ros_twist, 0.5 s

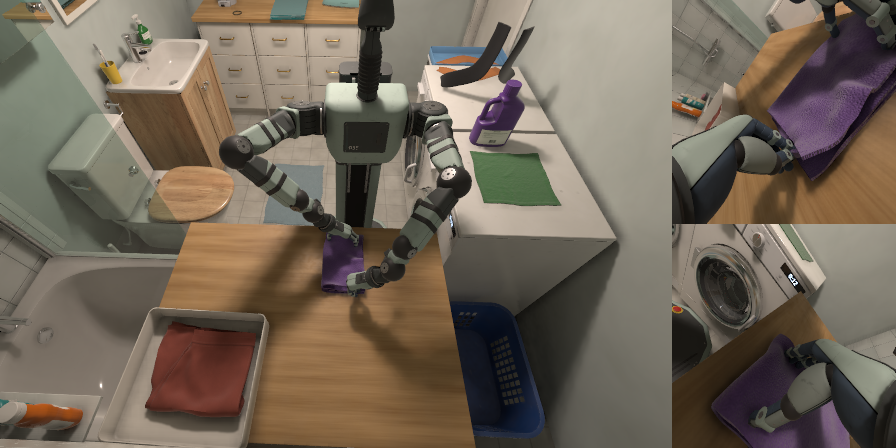R 344 -72 845, 0 -1 -100, 2 100 -1, 81, tips 13 -6 103, 18 91 103, 3 90 105, -10 90 102. L 539 -23 851, 0 2 -100, 6 100 2, 0, tips 12 -41 102, 18 -44 106, 4 -31 100, -11 -39 102. Base. Camera 974 -80 1821, -58 -1 -81, -2 100 0

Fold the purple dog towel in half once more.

right_twist: {linear: {x: 0.000, y: 0.000, z: 0.000}, angular: {x: 0.00, y: 0.00, z: 0.00}}
right_gripper: {position: 0.081}
right_thumb: {thumb_x: 0.000, thumb_y: 0.000, thumb_z: 0.000}
right_index: {index_x: 0.000, index_y: 0.000, index_z: 0.000}
right_middle: {middle_x: 0.000, middle_y: 0.000, middle_z: 0.000}
right_ring: {ring_x: 0.000, ring_y: 0.000, ring_z: 0.000}
left_twist: {linear: {x: -0.002, y: 0.013, z: -0.001}, angular: {x: 0.00, y: 0.00, z: 0.00}}
left_gripper: {position: 0.000}
left_thumb: {thumb_x: 0.000, thumb_y: 0.000, thumb_z: 0.000}
left_index: {index_x: 0.000, index_y: 0.000, index_z: 0.000}
left_middle: {middle_x: 0.000, middle_y: 0.000, middle_z: 0.000}
left_ring: {ring_x: 0.000, ring_y: 0.000, ring_z: 0.000}
cmd_vel: {linear: {x: 0.000, y: 0.000}, angular: {z: 0.000}}
